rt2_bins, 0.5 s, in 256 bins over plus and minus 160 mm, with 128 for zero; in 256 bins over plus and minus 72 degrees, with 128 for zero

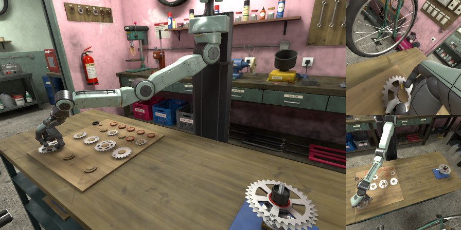R 653 -607 13, 0 -2 -100, 11 -99 1, 25, tips 22 25 129, 22 86 130, 8 53 89, -13 48 79. Base. Camera 1150 226 450, -86 -36 -37, -36 93 -5

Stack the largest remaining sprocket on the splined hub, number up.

0 128 128 128 128 128 128 233 129 130 128 129 127 128 128 128 125 128 129 125 128 128 128
